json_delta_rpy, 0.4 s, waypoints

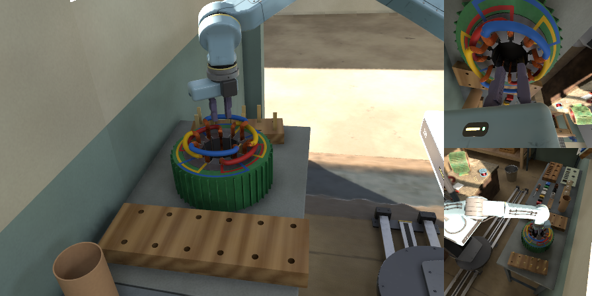R 670 148 173, 1 0 -100, -83 -56 -1, 22. Base. Camera 471 864 561, 24 -80 -55, -97 -24 -8

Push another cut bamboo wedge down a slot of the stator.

{"arm": {"position": {"x": 64.4, "y": -134.4, "z": -21.1}, "rotation": {"roll": 0.2, "pitch": 0.2, "yaw": -22.8}}, "base": {"forward": 0.0, "left": 0.1, "turn_left": 0.0}}
